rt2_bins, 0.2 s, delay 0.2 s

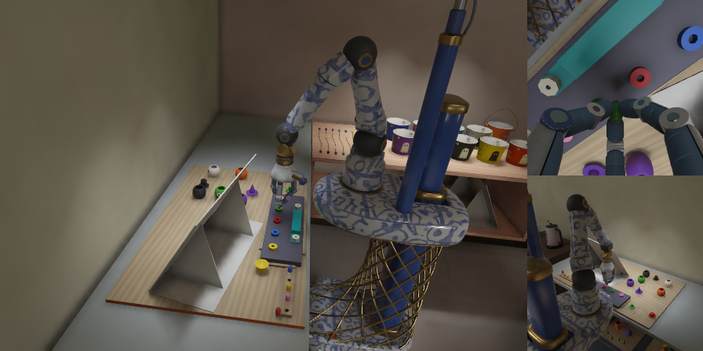R 344 108 101, -1 2 -100, 94 34 0, 8, tips 0 -11 147, 11 6 146, -11 7 146. Base. Camera 309 1219 787, 8 -88 -47, -99 -12 6

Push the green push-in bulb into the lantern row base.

0 129 124 120 128 127 132 255 128 128 128 128 128 128 128 128 128 128 128 128
